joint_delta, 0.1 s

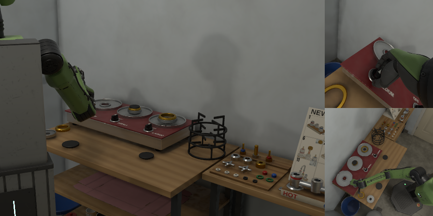R joints 25 28 88 -88 44, 574 -420 903, 0 0 -100, 63 -78 0, 39, tips 15 18 125, 24 72 125, 6 73 126, -10 41 61. Torso joints 726. Base. Camera -1465 71 1559, 87 -39 -30, -41 -91 2

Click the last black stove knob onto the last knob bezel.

R501499499499499508t500497500i500505500m500505500r500499504 B500500500
